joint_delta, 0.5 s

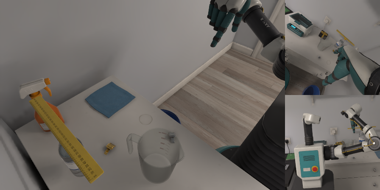R joints 73 119 131 127 -91 35, 260 -356 354, 0 0 -100, 100 0 0, 72, tips 15 -12 123, 16 105 124, 6 44 75, -10 39 68, -22 39 61. Torso joints 188. Camera 752 -180 606, -49 -50 -72, -71 70 0

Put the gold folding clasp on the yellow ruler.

R499460461479489422500t500500500i500500500m500500500r500501498l501500499
